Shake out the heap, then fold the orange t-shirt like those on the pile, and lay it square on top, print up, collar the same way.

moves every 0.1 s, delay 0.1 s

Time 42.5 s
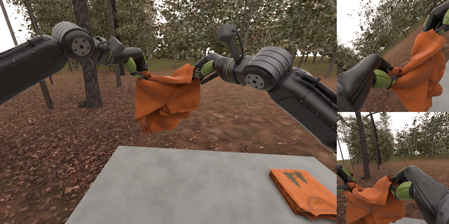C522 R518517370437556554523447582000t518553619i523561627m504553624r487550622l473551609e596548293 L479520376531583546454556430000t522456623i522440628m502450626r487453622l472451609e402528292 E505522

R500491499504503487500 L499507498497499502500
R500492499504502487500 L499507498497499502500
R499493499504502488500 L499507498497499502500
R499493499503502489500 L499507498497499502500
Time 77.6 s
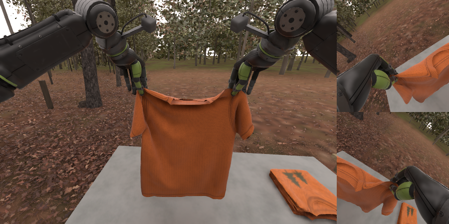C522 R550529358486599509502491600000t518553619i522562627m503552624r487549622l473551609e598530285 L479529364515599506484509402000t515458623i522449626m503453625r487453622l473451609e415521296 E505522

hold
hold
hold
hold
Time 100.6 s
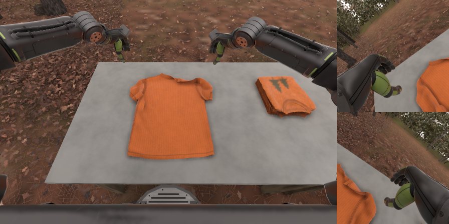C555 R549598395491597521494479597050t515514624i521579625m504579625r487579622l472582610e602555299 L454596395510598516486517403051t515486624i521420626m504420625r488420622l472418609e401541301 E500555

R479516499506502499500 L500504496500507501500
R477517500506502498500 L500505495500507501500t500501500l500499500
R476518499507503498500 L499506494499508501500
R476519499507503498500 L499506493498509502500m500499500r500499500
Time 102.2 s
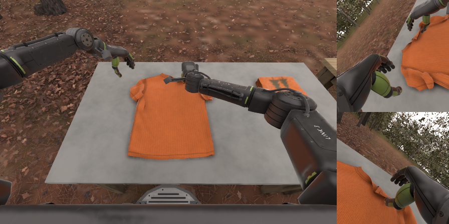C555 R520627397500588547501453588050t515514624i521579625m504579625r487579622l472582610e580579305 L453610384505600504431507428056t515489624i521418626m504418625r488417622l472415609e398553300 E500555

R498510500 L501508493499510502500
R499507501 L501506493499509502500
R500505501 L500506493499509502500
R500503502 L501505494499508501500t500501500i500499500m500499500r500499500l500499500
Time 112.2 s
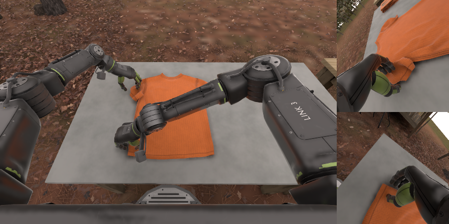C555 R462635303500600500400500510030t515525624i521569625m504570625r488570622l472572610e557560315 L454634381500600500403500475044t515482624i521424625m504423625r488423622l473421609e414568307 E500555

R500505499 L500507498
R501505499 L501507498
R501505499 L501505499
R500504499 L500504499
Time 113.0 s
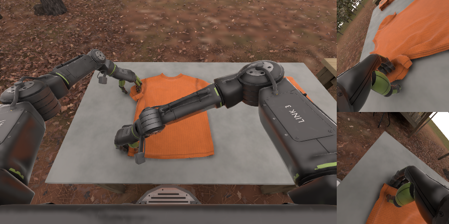C555 R462638303500600500400500510030t515525624i521569625m504570625r488570622l472572610e556562314 L454638380500600500403500475044t515482624i521424625m504423625r488423622l473421609e416571307 E500555

hold
R501500499 L501500499
R501501499t500499500 L501501499
R501502499 L501501498
R501503499 L500502498
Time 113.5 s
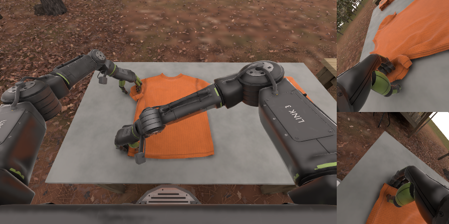C555 R461638303500600500400500510030t515525624i521569625m504570625r488570622l472572610e556563314 L454639381501600500403501475043t515482624i521424625m504424625r488423622l473421609e416571307 E500555

hold
hold
Rt501503500i500498500m500499500r500494500l500494500 Lt500496500i500502500m500501500r500506500l500506500
Rt501513497i500493498m500496499 Lt501485497i500508499m500504499
Rt501506499i500497499m500498499 Lt500493499i500504500m500502500r500505500l500505500
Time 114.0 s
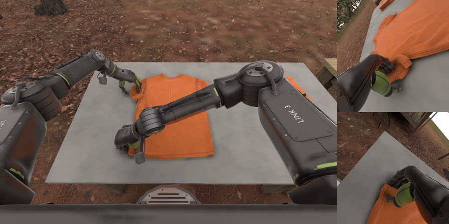C555 R461639303500600500400500510029t515525624i521568625m504569625r488567622l472569610e556563314 L454639381501600500403501475041t515480624i521424625m504424625r488426622l473424609e416571307 E500555

Rt502516496i500492498m500495499r500498500l500498500 Lt499503500i500501500r500498500l500498500
Rt500501500i500500501m500499500l500498500 Lt499502501i500501500r500502500l500502500
Rt501513496i500494499m500496499r500499500 Lt500491498i500505499m500502500r500503500l500503500
Rt502520492i499489497m500493498r500497500l500497500 Lt502480495i500510498m500504499
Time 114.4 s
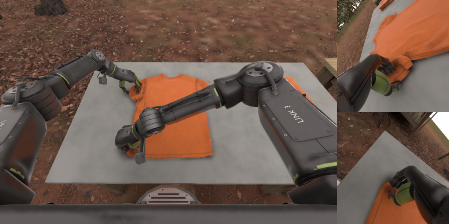C555 R461639303500600500400500510012t516536622i521562624m504565624r488564622l472565610e556563314 L454639381501600500403501475034t515476624i521428625m504426625r488429622l473427609e416571307 E500555

Rt501513496i500493498m500495499 Lt500505501i500499501m500502501r500498500l500498500
Rt501505499m500497500r500497500l500497500 Lt500504502i500499501m500500501r500502500l500502500
Rt500501501i500498500r500497500l500497500 Lt500494499i500504500m500503500r500504500l500504500
R501499499t500499501 L501501499t502475491i500512496m500506498
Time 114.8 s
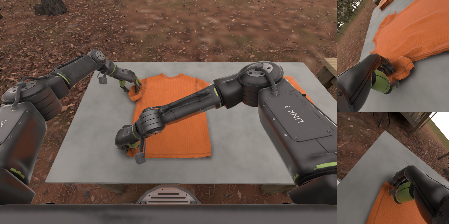C555 R462639303500600500400500510001t516544620i521559623m504561624r488560622l472562610e556563314 L454639381501600500403501475025t515471624i521432625m504429625r488431622l472429609e416571307 E500555

Rt499497502i500499501m500499501r500498500l500498500 Lt503471488i499516495m500509498r500503500l500503500
Rt500500501i500498500r500498500 Lt503475488i499515495m500509498r500503500l500503500
Rt500499501m500499500r500498500l500498500 L500499498t502484493i499512497r500503500l500503500
Rt500505498i500495498m500497499r500497500l501498500 Lt503481490i500516495m500506499r500504500l500504500
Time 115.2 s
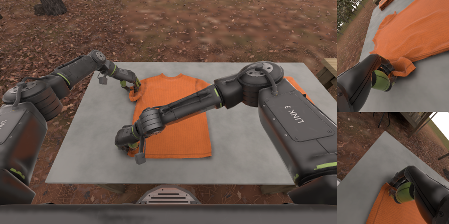C555 R462639303500600500400500510002t516542622i521558624m504560625r488558622l472560610e556563314 L454639381501600500403501475000t516452618i520439623m504438623r488436622l472434609e416571307 E500555

Rt500504499i500496499 Lt503484492i500515495r500504500l500504500
R501499499t500505498i500495499 L501499499t502486493i500515495r500504500l500504500
Rt501514494i499491497m500495498 Lt502487494i499514496m500504499r500503500l500503500
Rt502517492i499488496m500494498l500499500 Lt501491496i499512497m500503500r500502500
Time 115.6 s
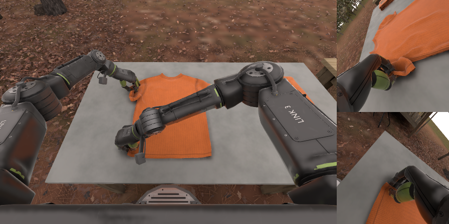C555 R462639303500600500400500510001t516543622i521558625m504559624r488555622l473558610e556563314 L454639381501600500403501475000t516451619i521439624m504440623r488441622l472439609e416571307 E500555

Rt502520490i499486494m500493497 Lt502488494i499514495m500504499r500502500l500502500
Rt504527486i499483493m501491497r500499500 Lt502483491i499517494m501506498
Rt504530483i499480491m501490496l500499500 Lt503479488i499519492m501507497r500502500l500502500
Rt505533480i499478490m501489495r500498500 Lt504474484i498522491m501508497
Rt505534479i500477489m500488494l500498500 L500499498t504473483i498523490m500508497
Rm500487494r500498500 Lt505473483m500509497
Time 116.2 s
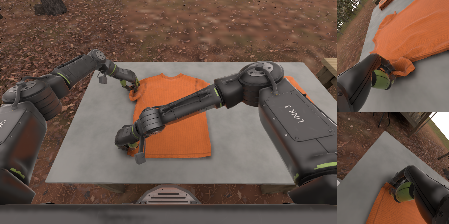C555 R462639303500600500400500510000t516544622i521558625m504558625r487554622l473556610e556563314 L454639381501600500403501475000t514451619i517440625m504441624r488444622l472442609e416571307 E500555

Rt505534479i499476489 Lt507472482i502525489r500501500l500501500
Li502525489m501510496
Rr500499499l500499500 Lt506472482r500501500l500501500
Rr500498499 Li497525489r500501500l500501500
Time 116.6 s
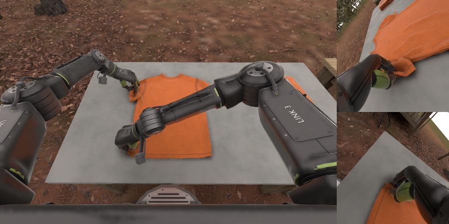C555 R462639303500600500400500510000t515544622i519559625m503557625r487552622l473554610e556563314 L454638381501600500403501475000t516449619i523440626m504442624r488445622l472443609e416571307 E500555

Rt506534478 Lm501510496r500501500
Lr500501500l501501500
Lt505472482r500501500
Lr500501500l500501500
Li497525488m500511495
Lt505472481i497526488r500501500l500501500
hold
Ri500475488
L501500499
R500499499m502487494
hold
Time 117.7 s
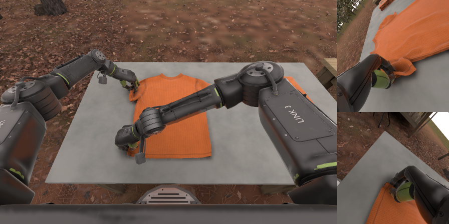C555 R462639303500600500400500510000t516544622i521558625m503557625r487552622l473554610e556563314 L454638381501600500403501475000t515449619i520440626m503442624r488447622l473445609e416571307 E500555

hold
hold
hold
Lt506471481
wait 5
R501498499 L501497499
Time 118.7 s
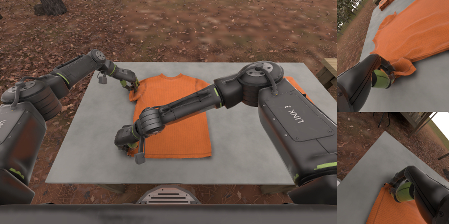C555 R461639303500600500400500510000t516544622i522558625m505556625r487552621l473554610e556563314 L454638381501600500403501475000t515449620i520440626m503442624r488447622l473445609e416571307 E500555

R501496499 L501493499
R502494500 L502490499
R502494499 L503488499
R502494499 L504487498
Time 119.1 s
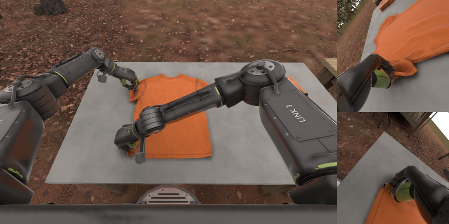C555 R462637303500600500400500510000t516544622i522558625m505556625r487552621l473554610e557562314 L454635381500600500403500475000t515449620i520440626m503442624r488447622l473445609e415569307 E500555

R503494499i498475489 L505487498
R503493499 L505487499
R504493499t505535478l500499500 L507486499
R505492499i499475488 L509486499500501500500
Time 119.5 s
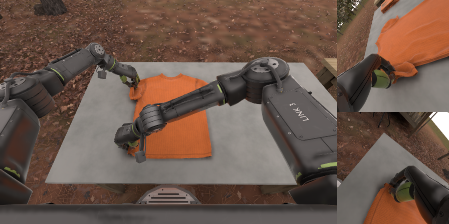C555 R463634303500600500400500510000t516544622i521558626m505556624r487551621l473554610e558560314 L456630381500600500403500475000t515449620i520440626m503442624r488447622l473445609e413567307 E500555

R505492499i499474488m499488495r500499500 L510486499e504492504
R506493499 L512486499e504489505
R507493498500499500500t505535478l500499500 L513486499e504492504
R507492498i499473487m502488494r500499500 L515486498500501500500
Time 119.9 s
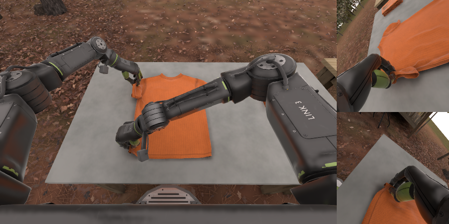C555 R465632303500600500400500509000t516545622i520558626m503555625r487551621l472553610e560558315 L461625381500600500403500476000t515449620i520440626m503442624r488447622l473445609e414563308 E500555

R508493499t505535478m502488494 L516487499
R509493499r500499500 L518488499500501500500
R509494499e506491500 L519489499500501500500
R510494499 L520490499
